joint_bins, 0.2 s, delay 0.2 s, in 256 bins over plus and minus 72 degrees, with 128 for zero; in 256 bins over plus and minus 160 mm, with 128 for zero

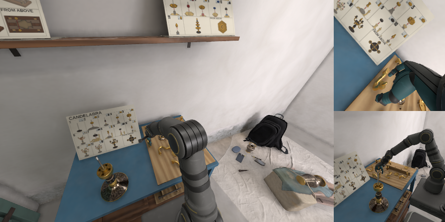R joints 0 23 8 109 -17 16 18, 533 64 89, -8 0 -100, 100 6 -8, 35, tips 13 7 105, 13 73 106, 5 36 62. Torso joints 460. Base. Camera 22 128 708, 76 -29 -59, -36 -93 0

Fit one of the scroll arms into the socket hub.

128 128 128 128 128 128 128 63 128 131 128 128 124 128 128 128 128 128 128 128 128
